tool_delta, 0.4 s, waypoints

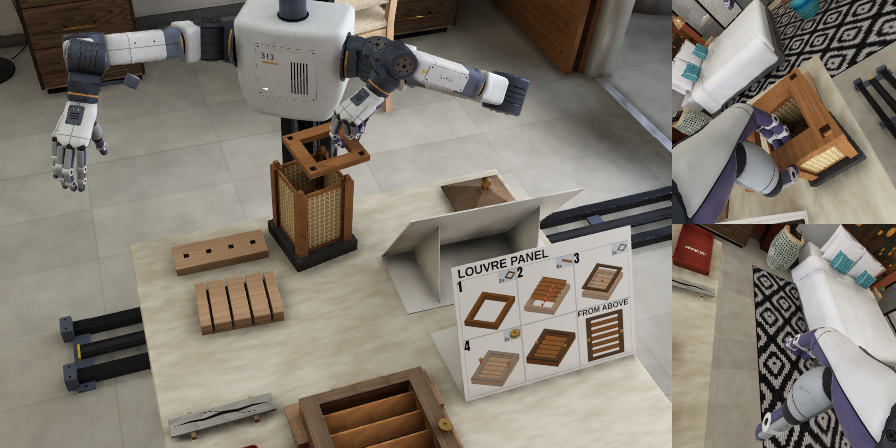R -492 994 1197, 0 100 0, -21 0 -98, 96, tips 15 -12 123, 21 106 124, 4 106 125, -13 107 122, -28 104 102. L 47 1075 1413, -3 100 -1, 89 3 46, 25, tips 15 -28 124, 24 -68 125, 7 -68 125, -10 -43 56, -22 -41 51. Base. Camera 2125, 1 69 72, 100 -2 0

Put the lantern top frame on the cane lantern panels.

R500499500500500500500t500500500 L499461528501500496486t503472490i499515496m499515494r500500500l500500500 B500500500
